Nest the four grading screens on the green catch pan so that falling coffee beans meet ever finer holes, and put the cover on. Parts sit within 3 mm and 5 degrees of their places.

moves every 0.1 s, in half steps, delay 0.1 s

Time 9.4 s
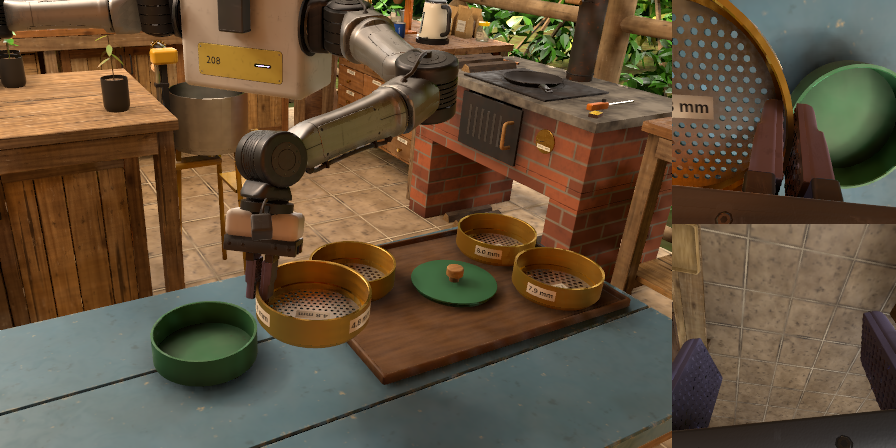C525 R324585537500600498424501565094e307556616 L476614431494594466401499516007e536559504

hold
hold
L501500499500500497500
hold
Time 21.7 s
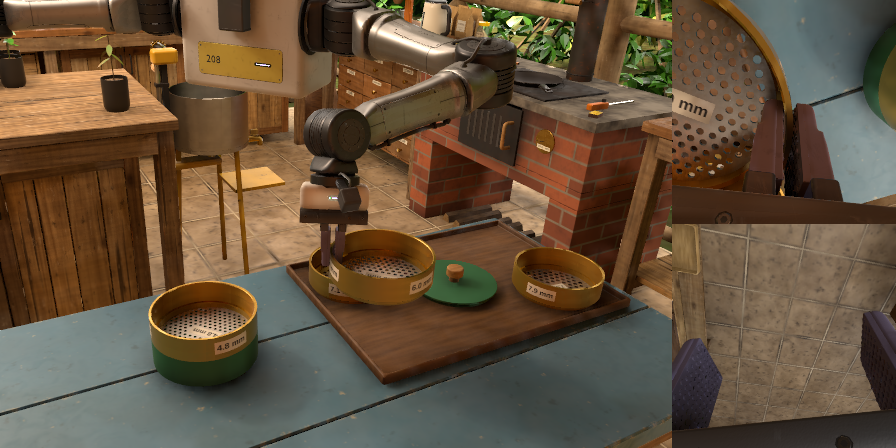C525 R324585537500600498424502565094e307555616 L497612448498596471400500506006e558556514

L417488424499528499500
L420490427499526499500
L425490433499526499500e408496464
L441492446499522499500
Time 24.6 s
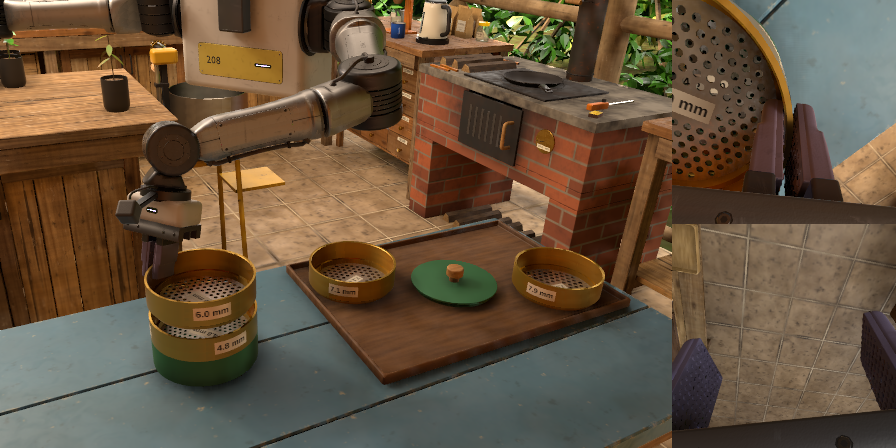C525 R324585537500600498424502565094e307556616 L438620449489596473408501540006e514562500

L500518497
L500514497
L501514499
hold
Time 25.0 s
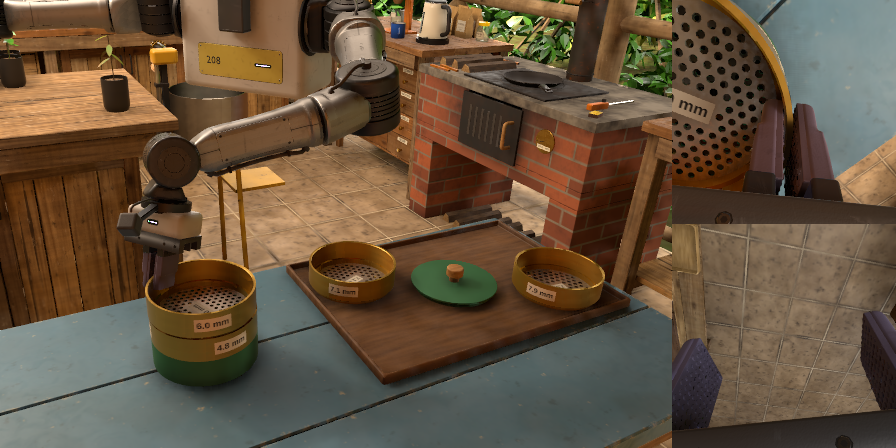C525 R324585537500600498424502565094e307556616 L438623449489596473408501540006e514564501

L500502500
hold
hold
L500498500
hold
hold
L499498499
L499500499500500500524
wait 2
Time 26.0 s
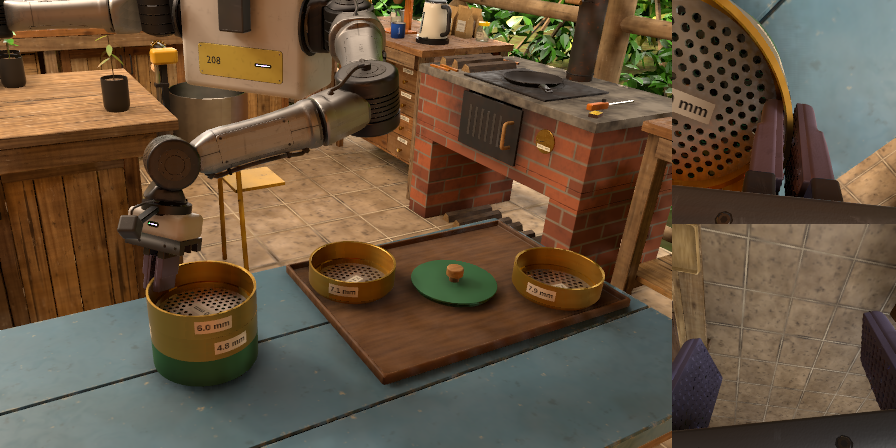C525 R324585537500600498424502565094e307556616 L438623449489596473408501540006e514564501

hold
hold
hold
hold
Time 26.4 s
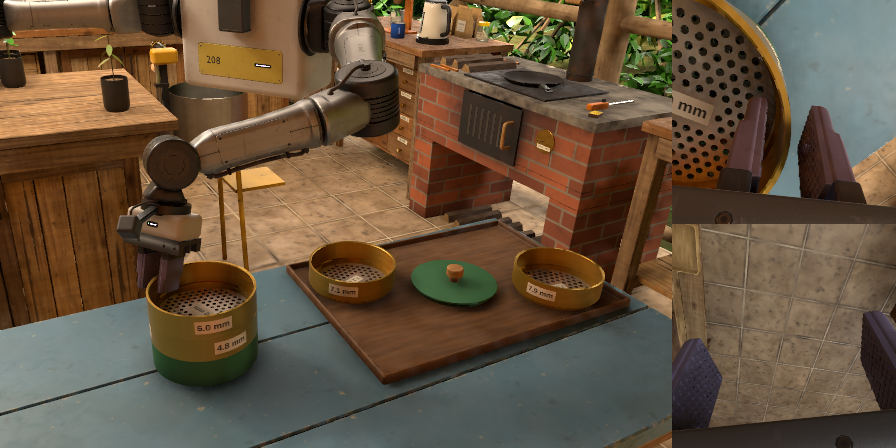C525 R324585537500600498424502565094e307556616 L438623449489596473408501540030e513564501

hold
L500492500
L500470500
L511450506500498500500
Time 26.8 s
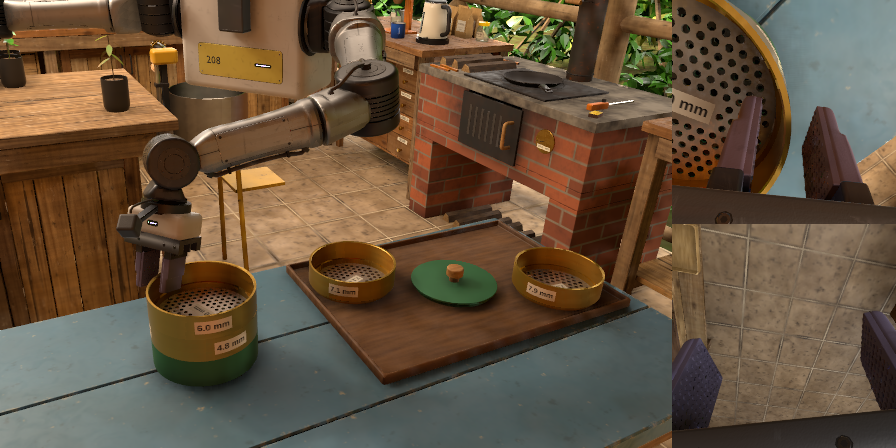C525 R324585537500600498424502565094e307556616 L438621449489596473408501540030e514563500

L533438518500492500500
L560446534500486500500
L582472549500482500500
L595492556501480501500
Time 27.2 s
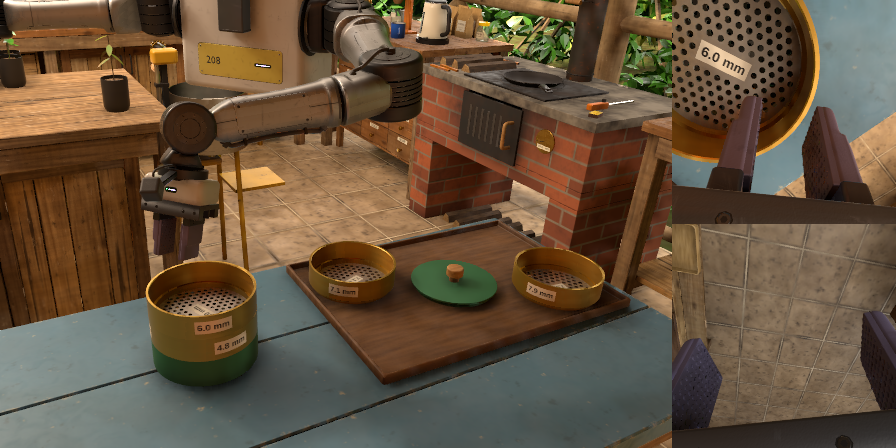C525 R324585537500600498424502565094e307556616 L449611455491595471405501532030e527558502

L600502559503480500500
L600502559503480500500
L600506559501480499500e595494539
L599512561500480500500e592494545
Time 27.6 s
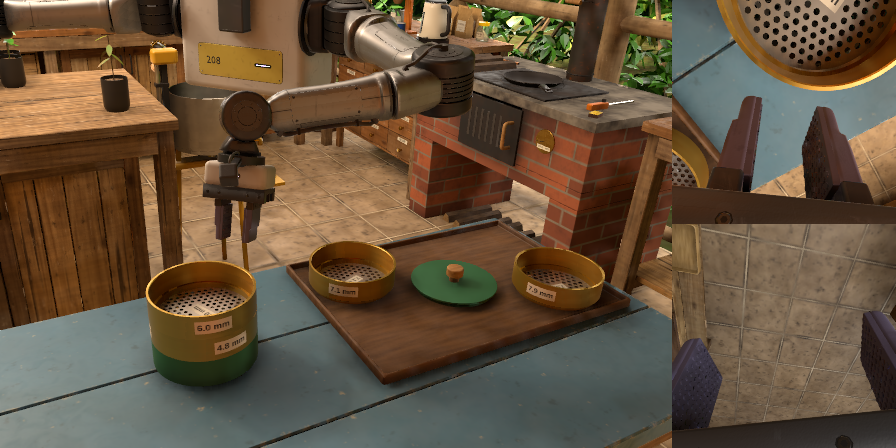C525 R324585537500600498424502565094e307556616 L470611468495596471402501518030e548557509

L597520559500480500500
L595528556501480501500
L588534552503482500500
L575536544501484499500
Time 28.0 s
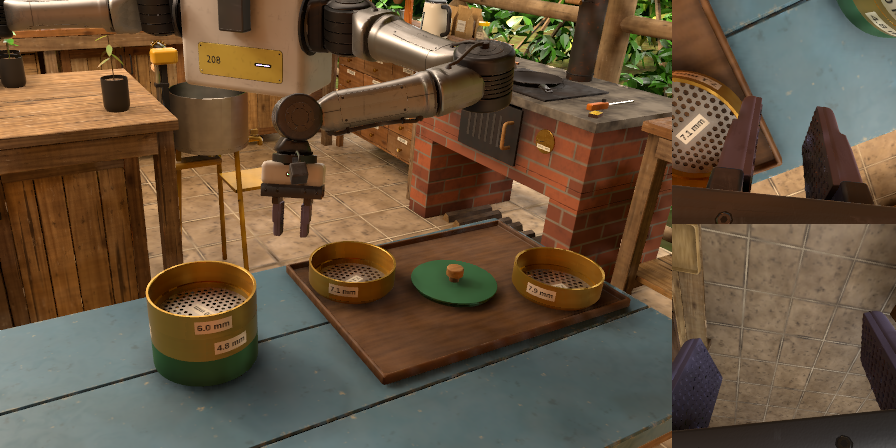C525 R324585537500600498424502565094e307555616 L489616480499596471400500504030e566558520

L554532534500486500500
L535524522
L517512509500496500500
hold
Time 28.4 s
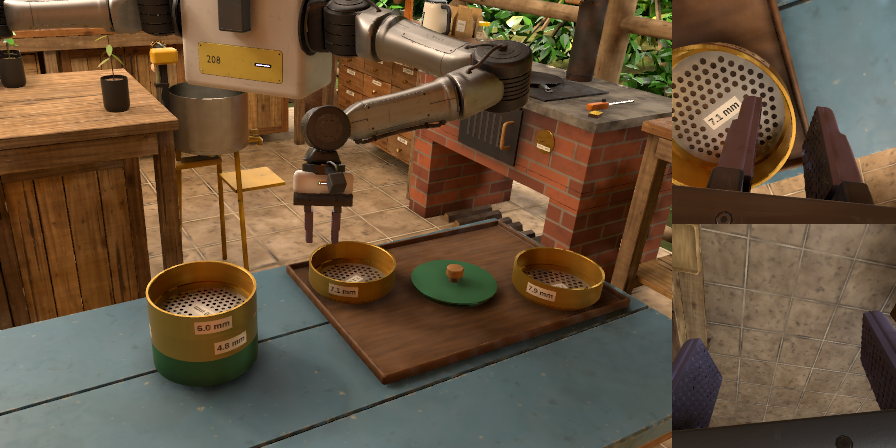C525 R324585537500600498424502565094e307555616 L497621485501596470400500498030e572559526

hold
L491510514
L482522531
L476542542
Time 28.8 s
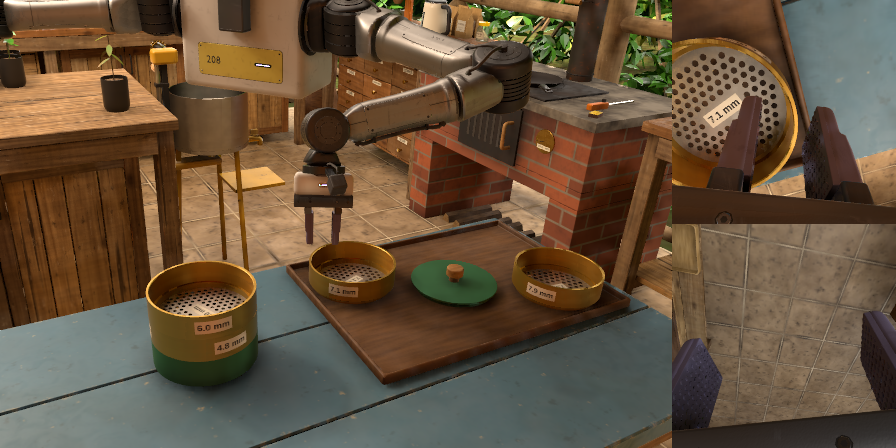C525 R324585537500600498424502565094e307555616 L496623488501596470400500497030e571560525

L475556540
L482564528e479526487
L493562513e485518490
L499548501
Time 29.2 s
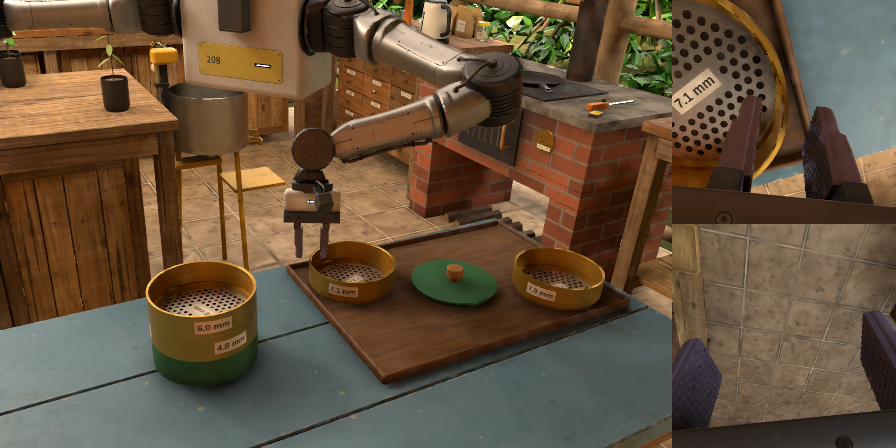C525 R324585537500600498424501565094e307556616 L492636493501596470400500497030e567565523

L501532499500500500470
L500516500
L500506500
hold
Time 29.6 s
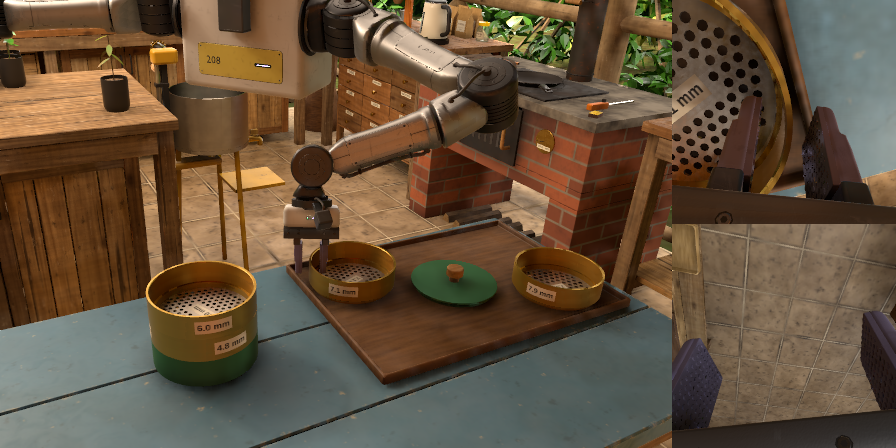C525 R324585537500600498424502565094e307556616 L492640493501596471400500497030e567567522

hold
L500500500
hold
hold
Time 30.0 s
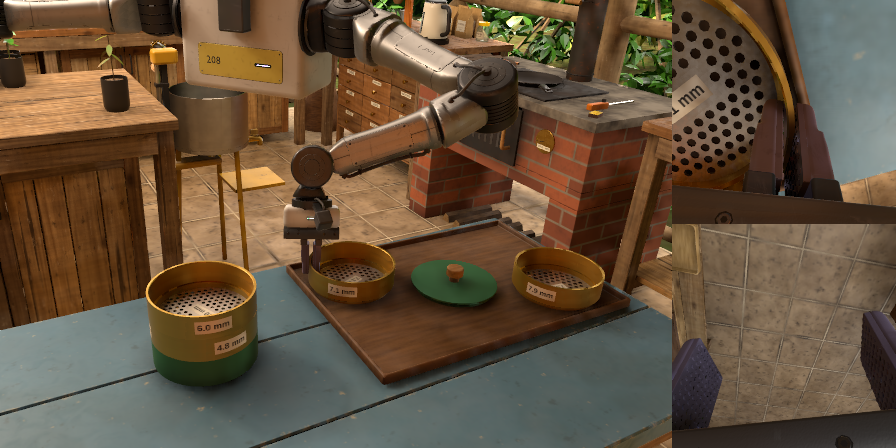C525 R324585537500600498424502565094e307556616 L492640493501596470400500497006e567567522

hold
L500482500
L500460500
L500432497500504500500
L499414490501506499500
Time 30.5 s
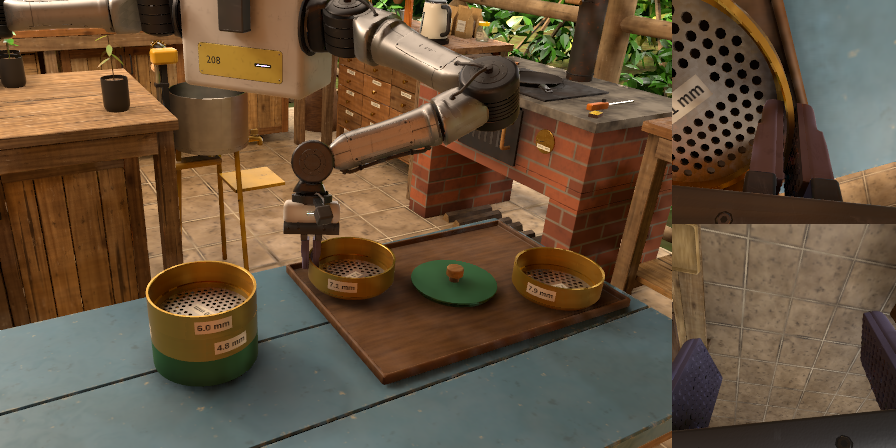C525 R324585537500600498424502565094e307556616 L492635494500596471400500497006e568564523

L491412464501510499500
L482424434499514499500
L474444412499516499500e467476471
L472458400499514499500e460482466
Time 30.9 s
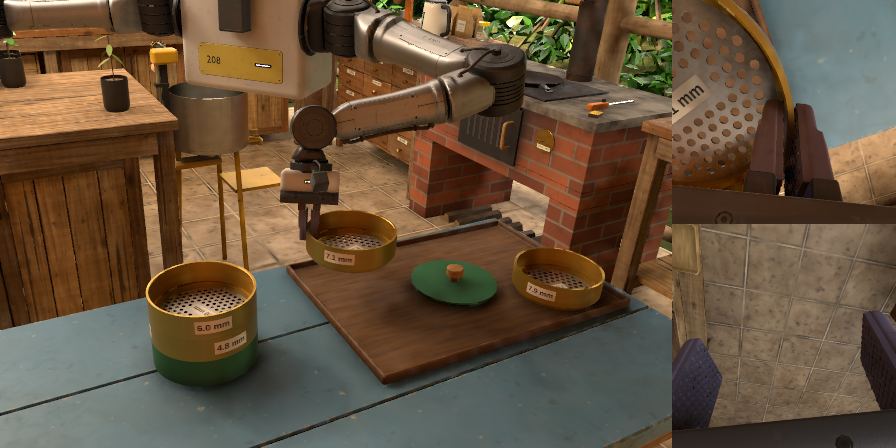C525 R324585537500600498424502565094e307556616 L490618484498596471400500506006e566558521

L470466396499514499500e451486463
L470466396499514499500e450488465
L470466396499514499500e443490463
L472466395499514499500e443488466
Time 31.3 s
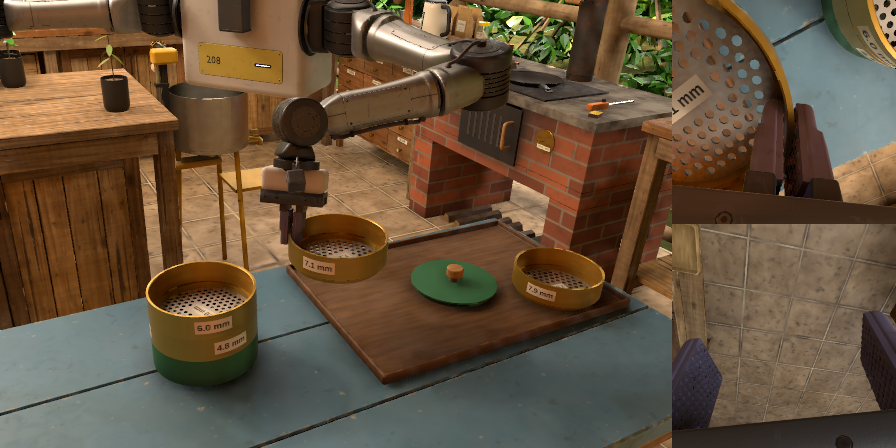C525 R324585537500600498424502565094e307556616 L484611463495596471401500516006e556556513

L472468395499514499500
L472468397499514499500
L472468400499512499500
L473470407499512499500
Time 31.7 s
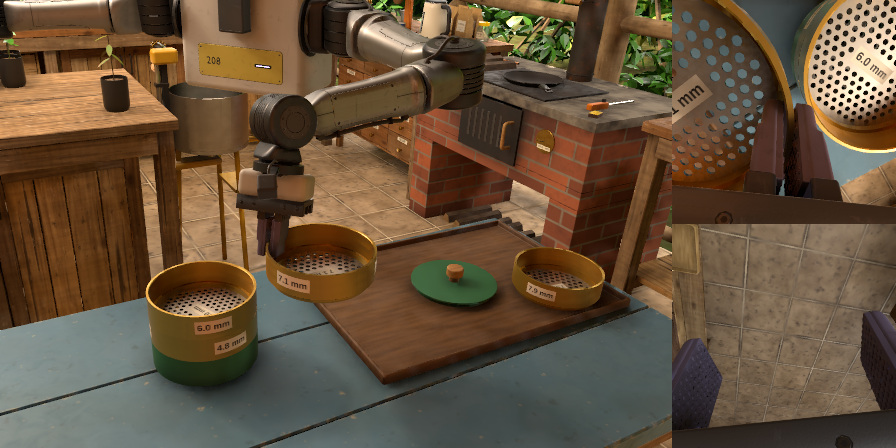C525 R324585537500600498424501565094e307556616 L478605441492596473404500527006e542554506

L479476426499510499500
L486482447499506499500
L494490470
R500500500 L497496489497502497500
